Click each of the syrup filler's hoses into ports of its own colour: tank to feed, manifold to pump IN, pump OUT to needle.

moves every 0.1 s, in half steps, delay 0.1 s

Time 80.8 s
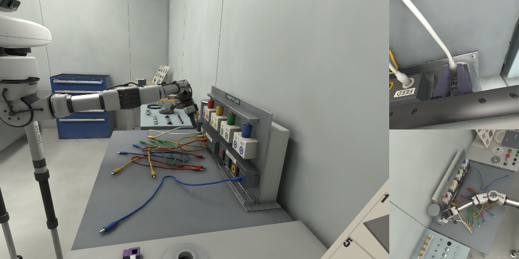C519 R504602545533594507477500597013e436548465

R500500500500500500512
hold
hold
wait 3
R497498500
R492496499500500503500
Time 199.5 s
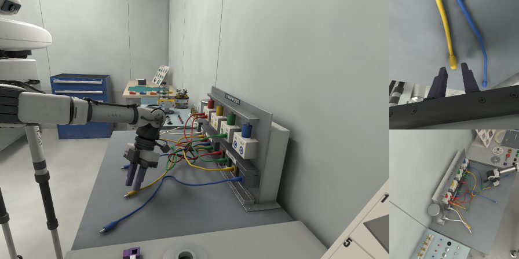C519 R455609403478593471581500441028e397536366

R500520500
R500512500
hold
R500502500
R500500500500500500472
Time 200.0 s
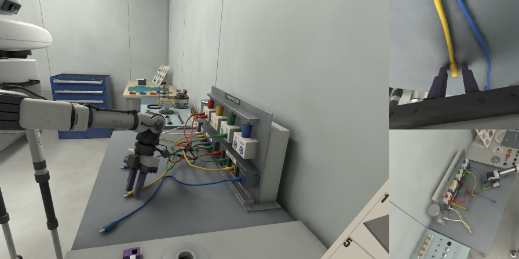C519 R455613403479593471581500441028e398539366

hold
R500500500
hold
hold
hold
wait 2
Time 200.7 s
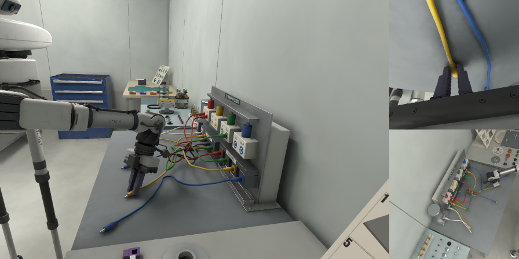C519 R455613403479593471581500441013e398539366

hold
hold
R499500498
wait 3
R500494500
R501486502e501486504
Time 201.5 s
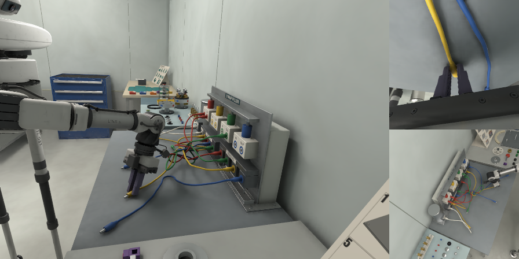C519 R455613403479593471581500441013e397539365

R502474503500498500500
R505460506500494500500
R510440513500488500500
R517424522498480501500
R524412532498468501500e513456527
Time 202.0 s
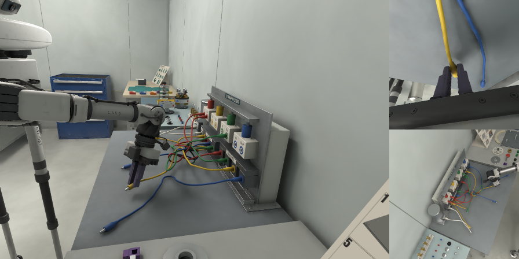C519 R456605404480593470583500444013e397534367

R530408540500458503500e517454532
R539412548501450502500e522460536
R544424554500446500500e526468538
R547442558498442501500e529476538
R547454558498438501500
